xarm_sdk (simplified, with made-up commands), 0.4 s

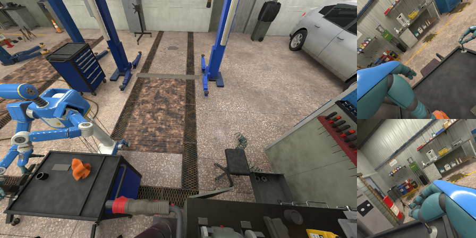R 742 -51 1205, 25 94 -21, 97 -24 6, 2, tips 15 38 124, 21 55 126, 4 55 125. L 546 257 1407, 0 0 -100, -100 0 0, 96, tips 15 12 123, 21 -106 124, 4 -106 125. Base. Camera 740 1269 2273, -60 -3 -80, -6 100 1
right.set_servo_cartesian([741.7, -51.4, 1205.0, 165.5, -77.3, 90.1])
right.set_gripper_position(15)
right.move_thumb(15.0, 38.3, 124.2)
right.move_index(20.8, 54.8, 125.6)
right.move_middle(4.0, 55.1, 125.2)
left.set_servo_cartesian([546.1, 256.8, 1406.8, 179.9, -0.1, -90.0])
left.set_gripper_position(850)
left.move_thumb(15.1, 11.9, 123.1)
left.move_index(21.2, -105.6, 124.3)
left.move_middle(4.1, -106.1, 125.3)
base.move(0.0, 0.0, 0.0)

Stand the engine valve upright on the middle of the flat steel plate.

right.set_servo_cartesian([663.3, 0.0, 1231.9, 165.7, -77.6, 99.8])
right.set_gripper_position(0)
right.move_thumb(16.2, 48.6, 120.8)
right.move_index(20.3, 48.4, 122.9)
right.move_middle(4.2, 52.4, 123.9)
left.set_servo_cartesian([545.6, 256.9, 1406.9, 179.9, 0.0, -90.0])
